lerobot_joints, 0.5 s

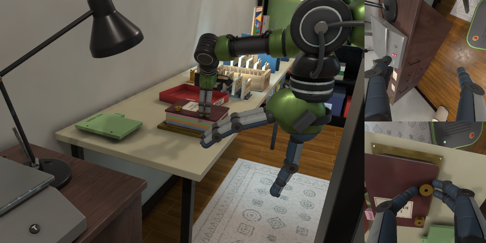R joints 24 -19 98 -39 -70 -96, 292 -369 892, 1 1 -100, 11 99 1, 29, tips 0 -23 145, 12 23 147, -12 23 146. L joints -15 -49 136 1 -91 14, 232 219 1027, 59 -1 -81, -81 0 -59, 126, tips 0 75 145, 12 -74 147, -12 -74 147. Torso joints 838. Base. Camera 306 674 1286, 6 -92 -39, -100 -8 3
{"right_j1.pos": 24.2, "right_j2.pos": -19.3, "right_j3.pos": 97.8, "right_j4.pos": -39.2, "right_j5.pos": -69.9, "right_j6.pos": -96.3, "right_grip.pos": 23, "right_thumb_x.pos": 0.0, "right_thumb_y.pos": -23.4, "right_thumb_z.pos": 144.9, "right_index_x.pos": 11.5, "right_index_y.pos": 22.7, "right_index_z.pos": 146.6, "right_middle_x.pos": -11.5, "right_middle_y.pos": 22.6, "right_middle_z.pos": 145.9, "left_j1.pos": -14.5, "left_j2.pos": -49.3, "left_j3.pos": 136.1, "left_j4.pos": 0.6, "left_j5.pos": -90.6, "left_j6.pos": 14.2, "left_grip.pos": 100, "left_thumb_x.pos": 0.0, "left_thumb_y.pos": 75.2, "left_thumb_z.pos": 145.4, "left_index_x.pos": 11.5, "left_index_y.pos": -74.1, "left_index_z.pos": 146.5, "left_middle_x.pos": -11.5, "left_middle_y.pos": -74.1, "left_middle_z.pos": 146.5, "t1.pos": 837.8, "forward.pos": 0.0, "left.pos": 0.0, "turn_left.pos": 0.0}

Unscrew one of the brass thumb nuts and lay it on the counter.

{"right_j1.pos": 28.0, "right_j2.pos": -8.1, "right_j3.pos": 88.2, "right_j4.pos": -26.7, "right_j5.pos": -109.6, "right_j6.pos": -46.0, "right_grip.pos": 13, "right_thumb_x.pos": 0.0, "right_thumb_y.pos": -16.7, "right_thumb_z.pos": 145.2, "right_index_x.pos": 11.5, "right_index_y.pos": 16.1, "right_index_z.pos": 146.1, "right_middle_x.pos": -11.5, "right_middle_y.pos": 16.7, "right_middle_z.pos": 146.3, "left_j1.pos": -14.6, "left_j2.pos": -49.3, "left_j3.pos": 136.1, "left_j4.pos": 0.6, "left_j5.pos": -90.6, "left_j6.pos": 14.3, "left_grip.pos": 100, "left_thumb_x.pos": 0.0, "left_thumb_y.pos": 75.2, "left_thumb_z.pos": 145.4, "left_index_x.pos": 11.5, "left_index_y.pos": -74.1, "left_index_z.pos": 146.5, "left_middle_x.pos": -11.5, "left_middle_y.pos": -74.1, "left_middle_z.pos": 146.5, "t1.pos": 837.8, "forward.pos": -0.1, "left.pos": 0.1, "turn_left.pos": 0.0}
